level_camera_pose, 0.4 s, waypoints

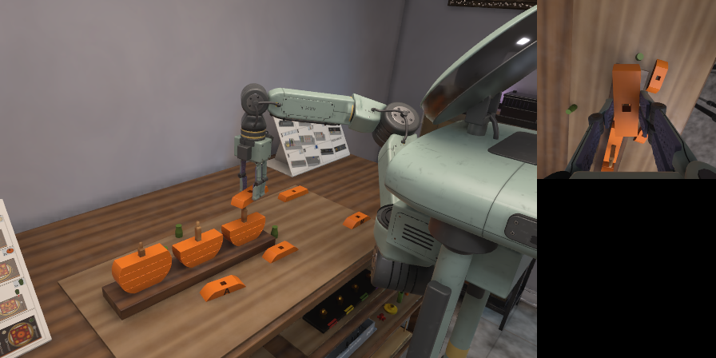R -21 466 964, 0 100 1, 84 0 -55, 37. Base. Camera 654, 2 41 91, 100 -6 0
R495617491500600501584500445037 B500500500

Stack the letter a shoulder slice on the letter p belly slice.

R491619486500600500568500427028
